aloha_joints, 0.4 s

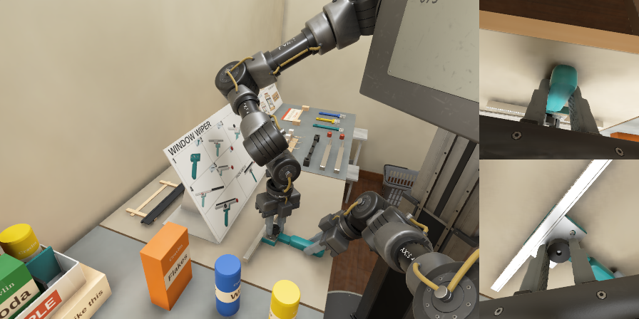R joints 58 24 -105 109 -72 -37 78, 331 -156 33, 0 0 -100, -100 -8 0, 26. L joints 42 6 -124 104 9 -68 74, 261 -76 18, 38 -42 -82, 75 66 0, 25. Torso joints 894. Base. Camera 630 346 594, -30 -81 -51, -94 34 2
[0.736, 0.112, -2.162, 1.815, 0.158, -1.188, 1.298, 0.23, 1.004, 0.411, -1.835, 1.894, -1.249, -0.650, 1.368, 0.24, 0.894, 0.000, 0.000, 0.000]

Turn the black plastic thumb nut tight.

[0.736, 0.111, -2.165, 1.815, 0.164, -1.189, 1.300, 0.01, 1.014, 0.409, -1.852, 1.896, -1.236, -0.646, 1.706, 0.00, 0.894, 0.000, 0.000, 0.000]
